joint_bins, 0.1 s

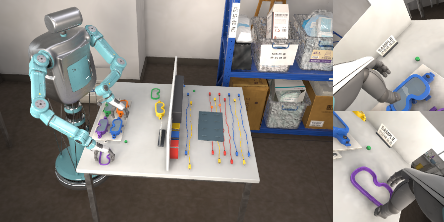R joints 56 50 -81 64 98 -26 -32, 537 -346 20, 0 1 -100, 86 52 0, 76, tips 15 1 125, 21 92 125, 4 92 125. L joints 62 -3 -86 79 24 -97 103, 456 -53 108, -5 -2 -100, -92 -39 5, 59, tips 15 -10 125, 21 -84 125, 4 -84 125. Torso joints 388. Base. Camera 1548 -1473 1483, -37 71 -60, 88 47 1

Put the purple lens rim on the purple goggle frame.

127 127 128 127 128 128 127 180 128 128 128 128 127 128 128 127 128 128 128 128 128 128 128 128 159 128 128 128 128 128 128 128 128 128 128 128 128 128
